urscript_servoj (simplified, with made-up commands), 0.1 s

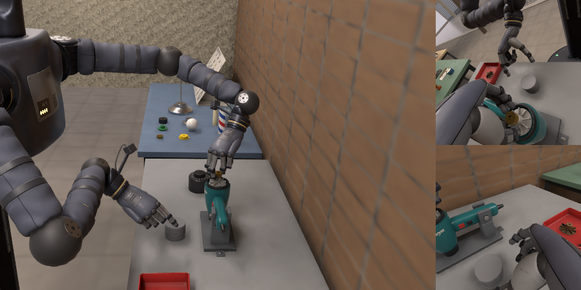R joints 44 24 -96 121 -11 -97 148, 419 2 85, 42 49 -77, 76 -65 0, 57, tips 15 -3 125, 15 96 125, 6 43 75, -10 40 66, -22 39 59. L joints 86 29 -101 65 130 -77 -94, 558 126 169, 0 1 -100, 52 85 1, 28, tips 15 -25 124, 24 -68 125, 6 -68 125, -10 -41 62, -22 -40 57. Torso joints 738. Camera 612 -1001 735, -5 92 -39, 100 8 5
right: servoj([0.7598, 0.4267, -1.6725, 2.1090, -0.1959, -1.6952, 2.5873])
right: rq_move(103)
right: set_thumb([0.015, -0.003, 0.125])
right: set_index([0.015, 0.096, 0.125])
right: set_middle([0.006, 0.043, 0.075])
right: set_ring([-0.010, 0.040, 0.066])
right: set_little([-0.022, 0.039, 0.059])
left: servoj([1.5032, 0.5021, -1.7639, 1.1270, 2.2702, -1.3445, -1.6460])
left: rq_move(180)
left: set_thumb([0.015, -0.025, 0.124])
left: set_index([0.024, -0.068, 0.125])
left: set_middle([0.006, -0.068, 0.125])
left: set_ring([-0.010, -0.041, 0.062])
left: set_little([-0.022, -0.040, 0.057])
set_torso([0.738])

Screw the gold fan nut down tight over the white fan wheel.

right: servoj([0.7580, 0.4272, -1.6744, 2.1054, -0.1989, -1.6918, 2.5897])
right: set_middle([0.006, 0.044, 0.074])
right: set_ring([-0.010, 0.040, 0.065])
left: servoj([1.5394, 0.6615, -1.8200, 1.3869, 2.2094, -0.9727, -1.1884])
left: set_ring([-0.010, -0.041, 0.064])
left: set_little([-0.022, -0.040, 0.058])
set_torso([0.740])
